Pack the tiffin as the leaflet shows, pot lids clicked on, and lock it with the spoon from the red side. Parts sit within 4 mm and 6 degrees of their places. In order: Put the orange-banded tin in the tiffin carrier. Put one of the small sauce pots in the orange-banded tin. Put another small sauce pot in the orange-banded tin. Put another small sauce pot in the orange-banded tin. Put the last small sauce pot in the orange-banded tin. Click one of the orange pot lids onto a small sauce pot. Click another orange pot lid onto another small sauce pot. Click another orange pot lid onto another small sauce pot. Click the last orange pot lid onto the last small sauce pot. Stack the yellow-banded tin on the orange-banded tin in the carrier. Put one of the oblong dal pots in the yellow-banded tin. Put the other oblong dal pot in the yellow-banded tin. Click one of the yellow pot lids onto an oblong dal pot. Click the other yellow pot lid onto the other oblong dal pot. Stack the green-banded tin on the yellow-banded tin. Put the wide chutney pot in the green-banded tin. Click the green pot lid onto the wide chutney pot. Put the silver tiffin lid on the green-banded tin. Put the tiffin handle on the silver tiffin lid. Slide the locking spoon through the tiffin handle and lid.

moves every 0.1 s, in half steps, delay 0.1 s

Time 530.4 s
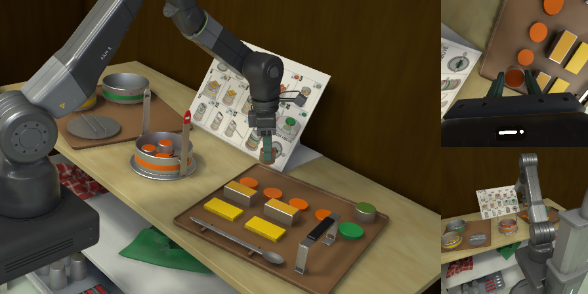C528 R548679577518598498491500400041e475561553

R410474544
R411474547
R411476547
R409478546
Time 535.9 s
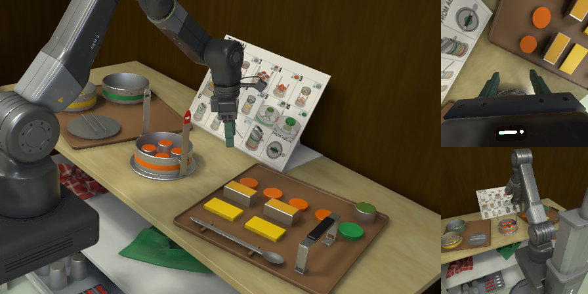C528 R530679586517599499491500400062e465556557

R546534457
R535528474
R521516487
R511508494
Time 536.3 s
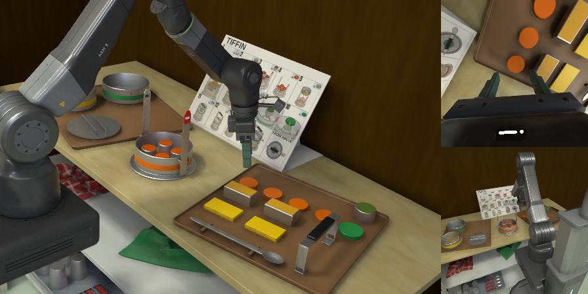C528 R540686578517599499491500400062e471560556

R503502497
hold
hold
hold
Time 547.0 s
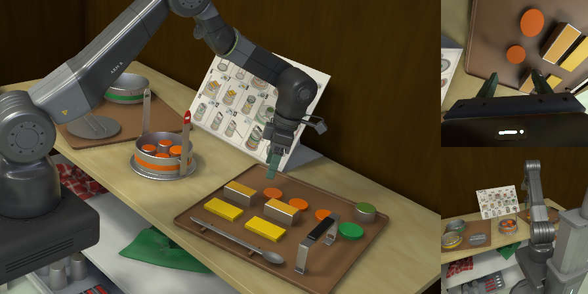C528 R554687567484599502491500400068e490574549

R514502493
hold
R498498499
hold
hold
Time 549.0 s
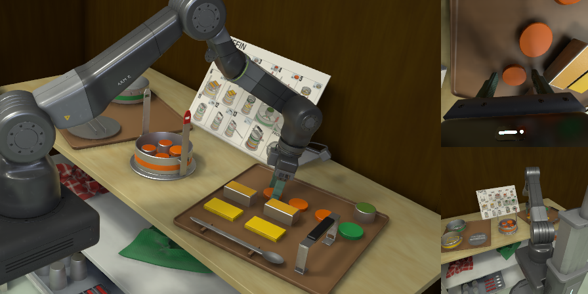C528 R556702566483599502491500400068e497584551

R498498499500498500468
hold
hold
hold
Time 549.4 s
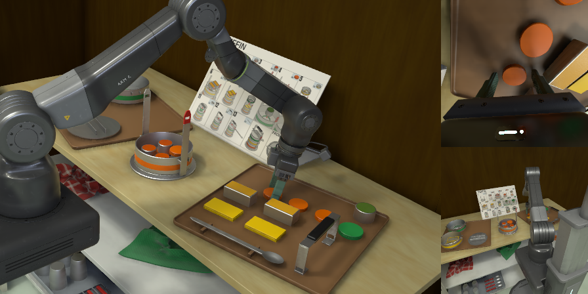C528 R556702566483598502492500400068e497584552

hold
hold
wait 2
R496486500
R492472503
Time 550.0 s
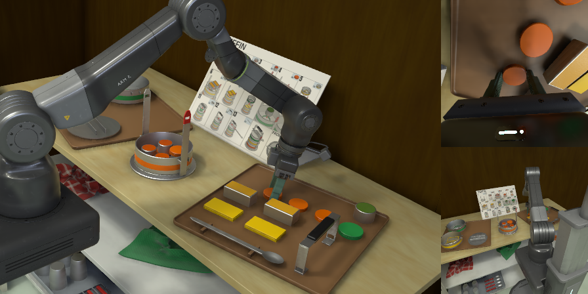C528 R556702566483598502492500400049e497583551

R473462517
R451460534
R432456547
R421456554
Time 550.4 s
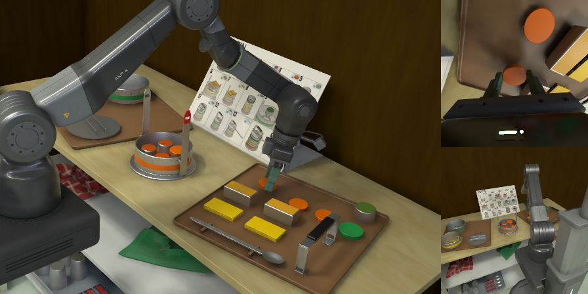C528 R549694571483599502492500400049e489575554

R418456556
R416458556
R416458556
R414458555
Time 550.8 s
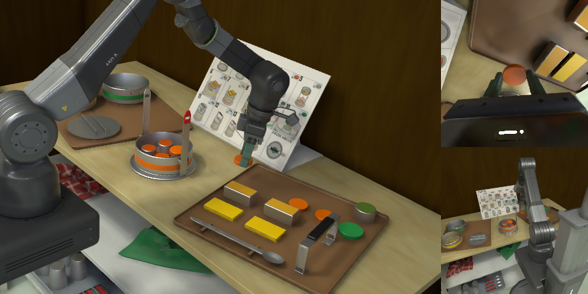C528 R534686583483599501492500400049e478566557

R413460552
R412462550
R409464546
R407466541
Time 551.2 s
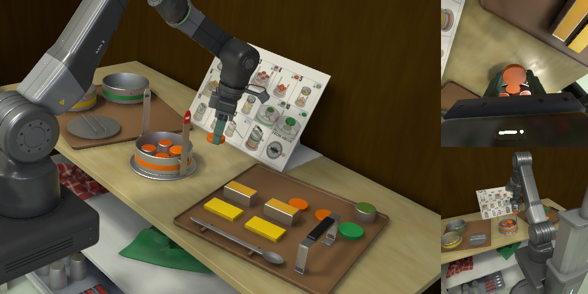C528 R512677596483599501492500400049e461556560

R401470528
R396478515
R396490500
R401498488
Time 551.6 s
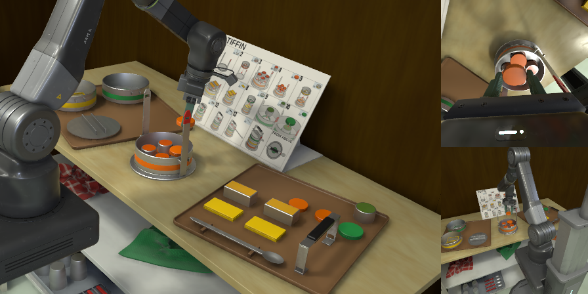C528 R490671602483599501492500400049e446548558

R417502487
R437504491
R461504494
R480500496
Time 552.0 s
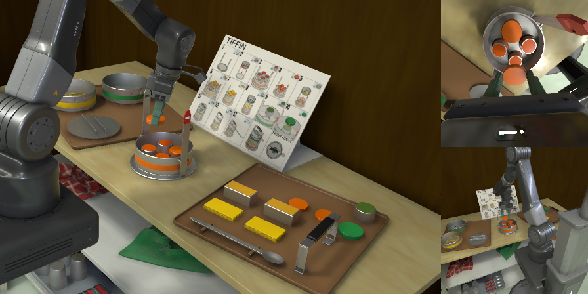C528 R474672600483599501492500400049e439545556

R493498497
hold
hold
hold
hold
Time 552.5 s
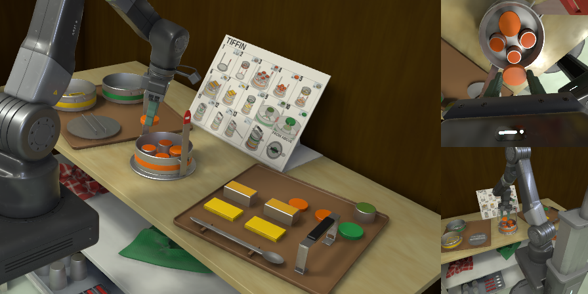C528 R472672599483599501492500400049e439545556

R501500498
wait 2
R499498497
hold
R499502497
R501520498500502504500
R501538498501502509500
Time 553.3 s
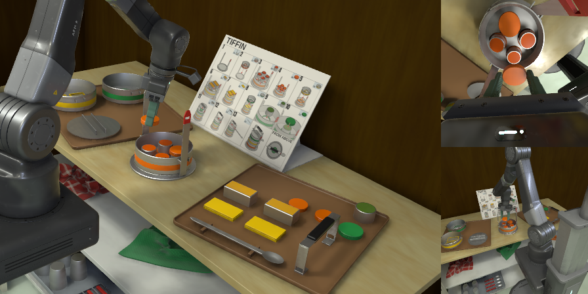C528 R473672599483599501492500400049e439545556

R503548499500500511500
R503552499502500512500
R501554498502500512500
R502550496502500512500
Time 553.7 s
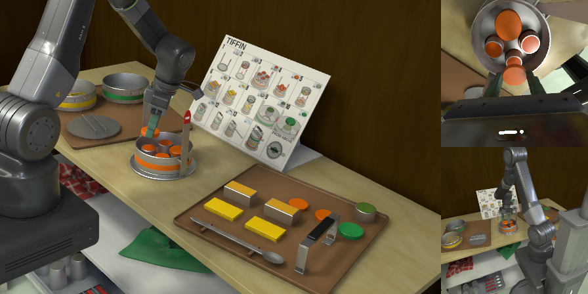C528 R473683599475597502491500400049e446550563

R502536496501500509500
R499518497
R496506498
R494502500501500498500
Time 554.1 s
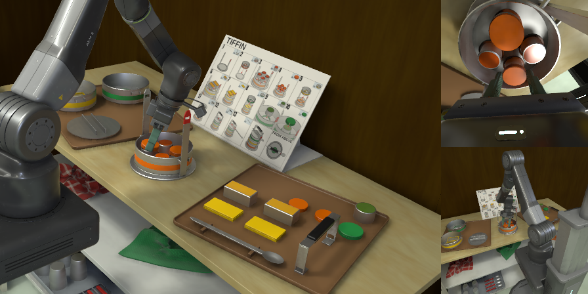C528 R473691599469595502491500400049e452556568

R494504500
R496504498500500494500
R498504499499500487500
R500504500499500482500
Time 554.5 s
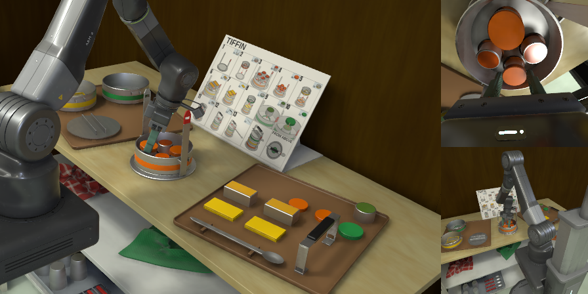C528 R473692599473596503491500400049e450555569

R501506498500500485500
R501510498500500489500
R501512498
R499518497499500497500
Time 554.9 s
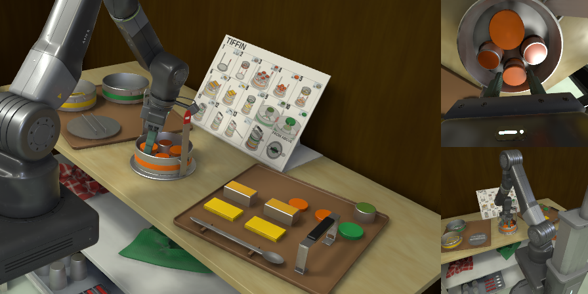C528 R473693599482598502491500400049e447555569

R499518497
hold
R499514497
R499508497500500500510
R499506497
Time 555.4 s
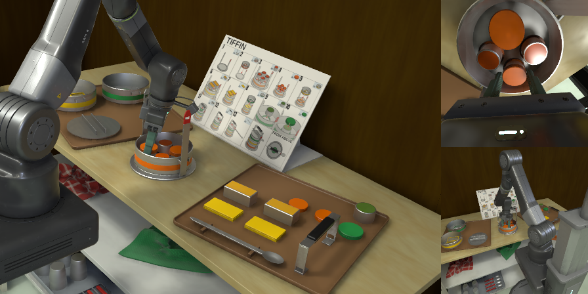C528 R473694599483598502491500400049e447555569

R499504497
hold
hold
hold
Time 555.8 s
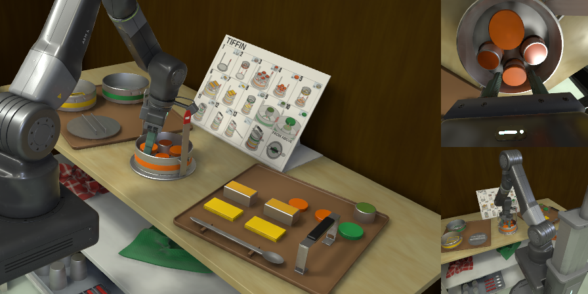C528 R473694599483598502491500400059e447555570

hold
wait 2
R500484500
R504468500500498500500
R523456503500488500500
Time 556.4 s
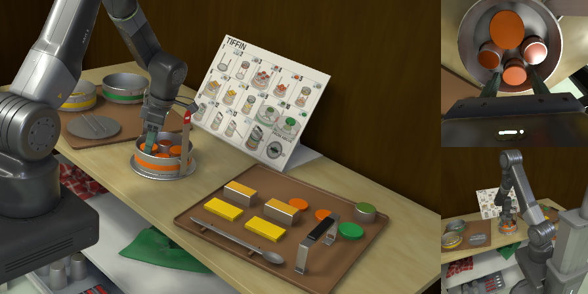C528 R473691599483598502492500400059e446553568

R544454510500478500500
R564452514500470500500
R577452513500464500500
R584456507500462500500
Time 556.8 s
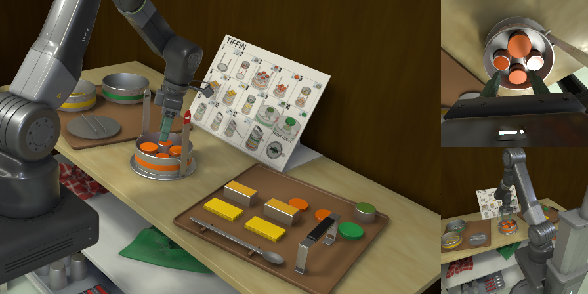C528 R486680602483598498513500401059e449553564

R586462502500462500509
R589468494500462500500
R590472488500462500500
R589480479499464497500
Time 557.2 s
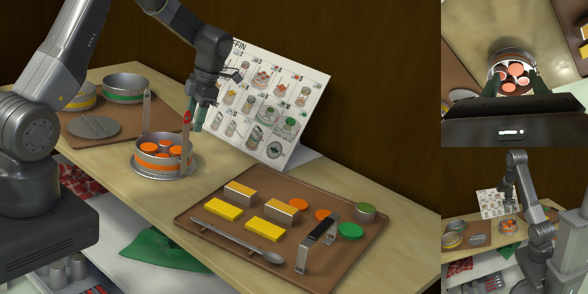C528 R506673601483598493542500409059e458556564

R589490470499464497500
R586500460500462500500
R583508453500462500500
R577514446501462498500
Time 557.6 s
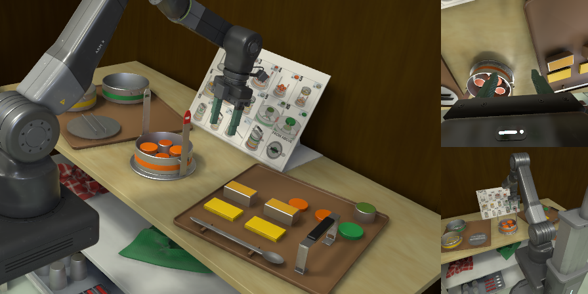C528 R525673593486598488565500424068e468561562

R573520440501462498500
R568524437500462500500
R568526437500462500500
R566528437499462497500
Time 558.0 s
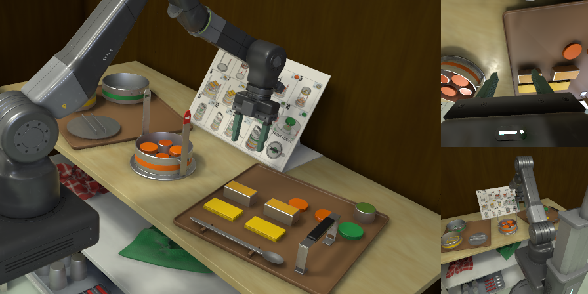C528 R541678579490598485584501446068e477566559

R566526437499462497500
R568524437500462500500
R570524438500464500500
R572520443501464498500
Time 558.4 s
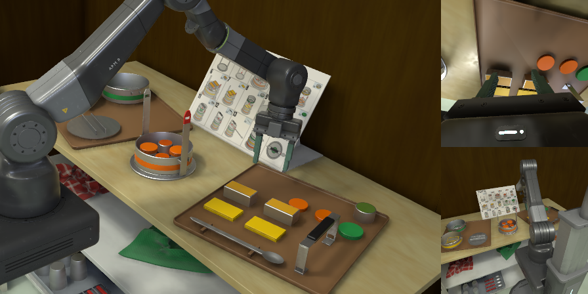C528 R556684565495598483596501472068e487573554

R569516449501464498500
R561510458498470499500
R547504472498478499500
R528502486501486498500
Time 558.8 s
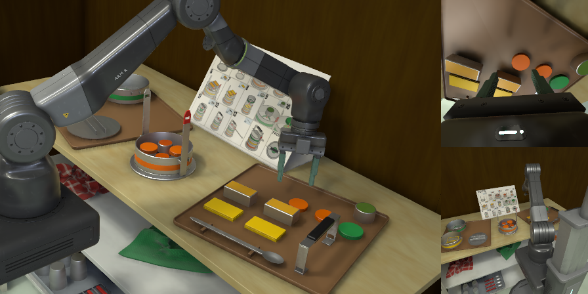C528 R570687556498598482600501495068e494579550

R512498492501492498500
R503498497
hold
hold
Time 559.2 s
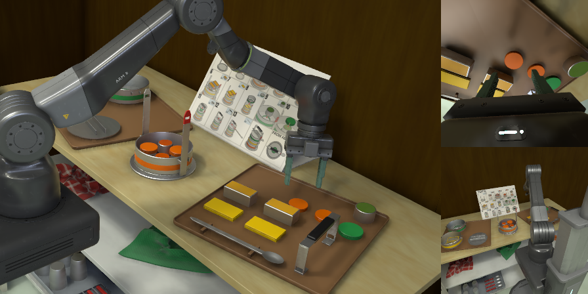C528 R572687555500598483600500499068e495580549

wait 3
R496498500
hold
R496496500
hold
R497498501
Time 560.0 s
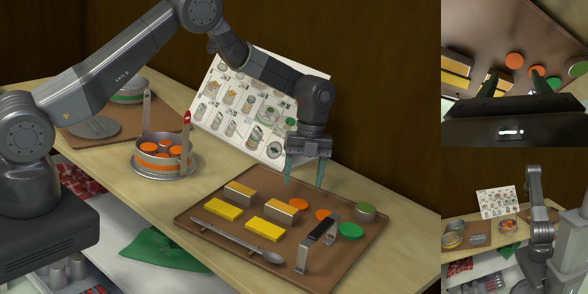C528 R571687555500598483600500498068e495580549

R497500501
R499510502
R499524502
R499548502
R497562501
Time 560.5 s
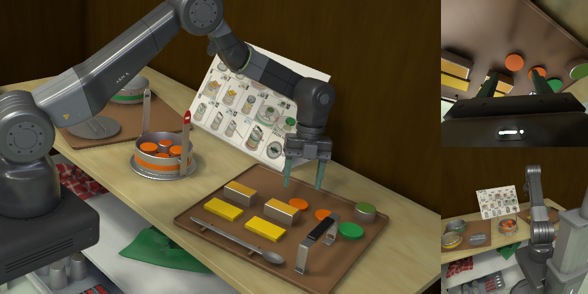C528 R572691556500598483600500498068e497583550

R496556498
R498538499
R498518499
R497504501
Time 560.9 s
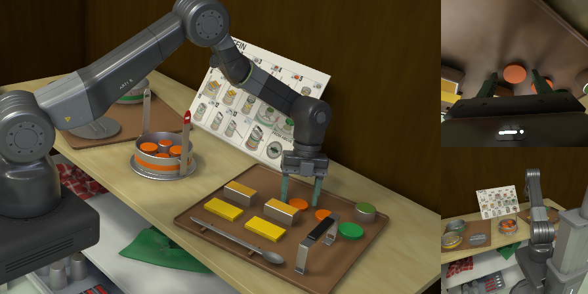C528 R572702555500598483600500498068e500588551

hold
R498498499500500500468
R498500499
hold
